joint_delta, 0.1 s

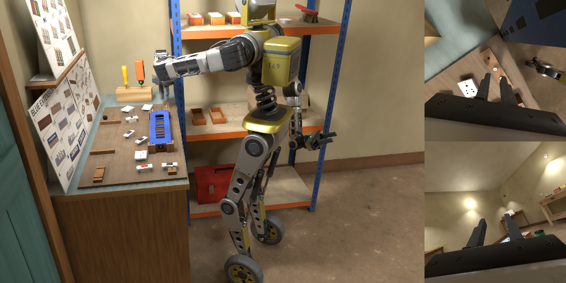R joints -21 21 -79 39 96 -102 28, -292 -202 780, -84 22 49, 12 97 -22, 40. L joints 74 5 -81 61 -108 88 137, 520 7 914, 0 0 -100, -99 14 0, 22. Torso joints 465. Base. Camera -440 1300 1504, 41 -78 -47, -88 -47 -1

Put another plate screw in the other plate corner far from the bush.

R500500500500500500500500 L496479496471495489495500 B500500500
